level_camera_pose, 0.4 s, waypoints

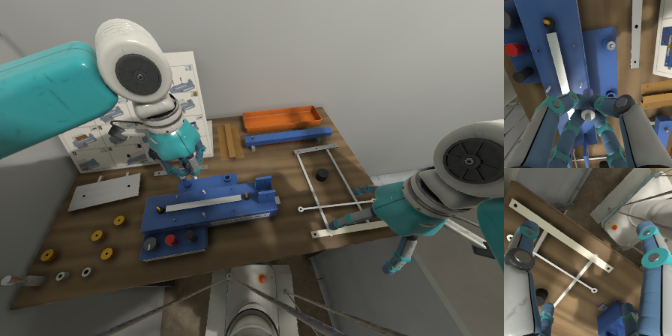R 232 332 96, 1 100 0, -100 1 0, 126, tips 0 -73 123, 72 0 123, 0 72 123, -72 0 123. L -137 303 213, -1 100 0, -73 -1 69, 8, tips 0 11 123, 11 0 123, 0 -11 123, -11 0 123. Base. Head 0 55. Camera 453, 0 82 57, 100 0 0
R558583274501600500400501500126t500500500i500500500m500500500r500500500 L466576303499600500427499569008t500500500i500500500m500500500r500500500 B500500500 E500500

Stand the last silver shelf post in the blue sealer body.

L477588315499600500441499581000t500487492i481501489m500519489r519501489
